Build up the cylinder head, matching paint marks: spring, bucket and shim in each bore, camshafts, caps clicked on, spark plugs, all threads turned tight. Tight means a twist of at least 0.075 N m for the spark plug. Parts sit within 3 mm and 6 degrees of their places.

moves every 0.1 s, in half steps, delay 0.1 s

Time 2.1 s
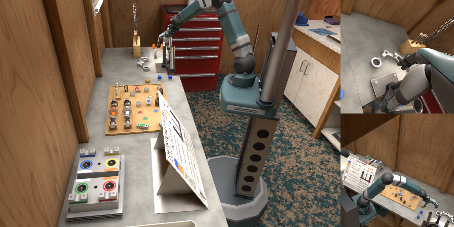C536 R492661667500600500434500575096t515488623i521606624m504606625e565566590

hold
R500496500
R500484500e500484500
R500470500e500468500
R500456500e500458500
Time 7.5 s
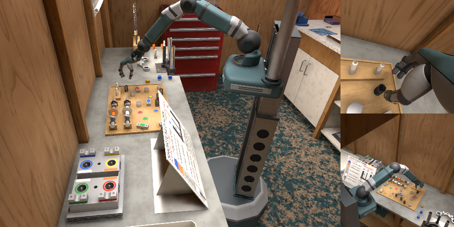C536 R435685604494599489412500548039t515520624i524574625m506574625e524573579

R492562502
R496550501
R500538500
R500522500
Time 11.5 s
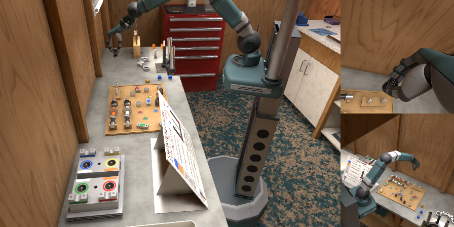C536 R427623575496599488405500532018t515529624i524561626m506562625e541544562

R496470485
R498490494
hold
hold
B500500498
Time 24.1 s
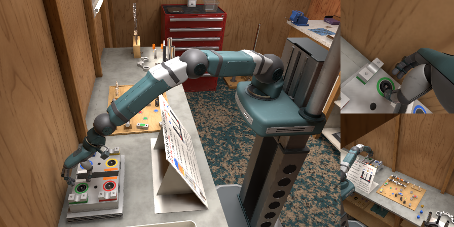C536 R424678402502599488402500478038t515520624i523574625m507574625e522582449

R533466614504510500500
R534476628504512500500
R532480632504514500500
R530484632504516498500
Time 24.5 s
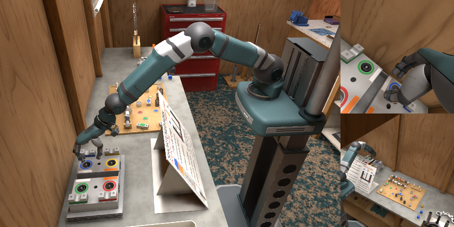C536 R430671426500599490401499486039t515520624i523574625m507574625e526564460

R528486634504518498500
R528488636504518498500
R528492638504518498500
R528494638502520500500
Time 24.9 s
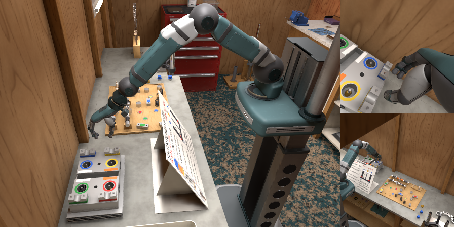C536 R437668454500600492400500499039t515520624i523574625m507574625e530555472

R530496636502520500500
R532500636502520498500
R534502636504522498500
R536504636502522498500
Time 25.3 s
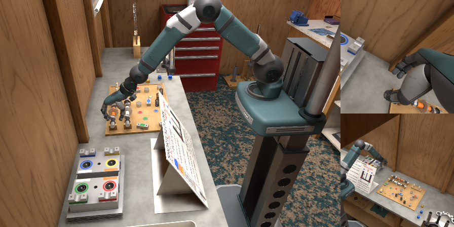C536 R443667482499600494401500514039t515520624i523574625m507574625e534551483

R538504637504522500500
R542510635504522500500
R546514633502522498500
R548518631502522498500
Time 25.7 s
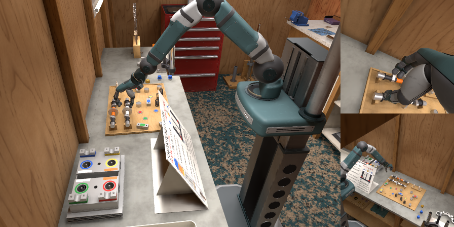C536 R452669510498600496405499530039t515520624i523574625m507574625e537550495

R552522629504522498500
R558526626504522498500
R563530622502522498500
R567536616502522498500
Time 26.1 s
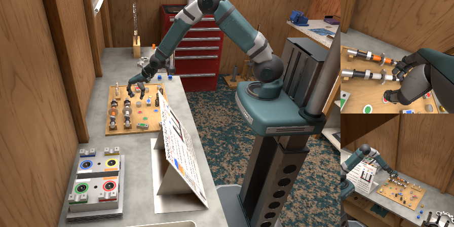C536 R463674537499600497411500545039t515520624i523574625m507574625e540552507

R571540611504522498500
R576546597504520498500
R573546581502518498500
R560538560502514498500
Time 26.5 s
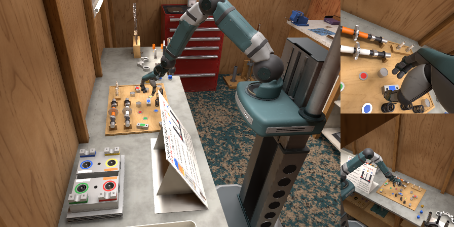C536 R478683558499600499419500559039t515520624i523574625m507574625e542556519

R543526543502508498500
R525514524502504500500
hold
hold
